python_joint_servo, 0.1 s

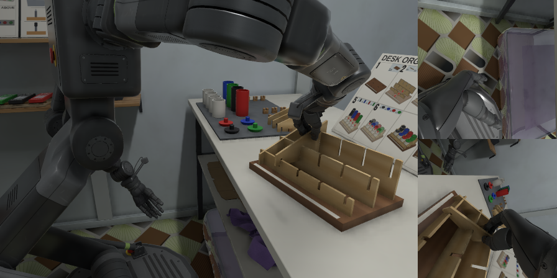R joints 75 90 -88 109 130 -40 -103, 415 -363 860, 48 4 -88, 6 99 8, 0, tips 14 41 124, 23 55 125, 6 56 125, -10 43 56, -22 41 51. L joints -20 3 4 66 59 -22 49, 218 192 410, 46 -74 -48, -18 -61 77, 96, tips 15 12 123, 21 -106 124, 4 -106 125, -13 -107 122, -28 -104 102. Torso joints 247. Base. Camera -132 -796 1091, 48 81 -34, 86 -51 -1
right.servo_j([1.303, 1.577, -1.528, 1.896, 2.269, -0.703, -1.803])
right.gripper.move(0.000)
right.move_thumb(0.014, 0.041, 0.124)
right.move_index(0.023, 0.055, 0.125)
right.move_middle(0.006, 0.056, 0.125)
right.move_ring(-0.010, 0.043, 0.056)
right.move_little(-0.022, 0.041, 0.051)
left.servo_j([-0.350, 0.053, 0.077, 1.144, 1.025, -0.380, 0.853])
left.gripper.move(0.096)
left.move_thumb(0.015, 0.012, 0.123)
left.move_index(0.021, -0.106, 0.124)
left.move_middle(0.004, -0.106, 0.125)
left.move_ring(-0.013, -0.107, 0.122)
left.move_little(-0.028, -0.104, 0.102)
torso.move(0.247)
base.move(0.000, 0.000, 0.000)

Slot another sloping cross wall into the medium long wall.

right.servo_j([1.293, 1.571, -1.535, 1.893, 2.273, -0.688, -1.815])
right.move_thumb(0.016, 0.056, 0.118)
right.move_index(0.022, 0.047, 0.122)
right.move_middle(0.006, 0.049, 0.121)
right.move_ring(-0.010, 0.043, 0.055)
right.move_little(-0.021, 0.041, 0.052)
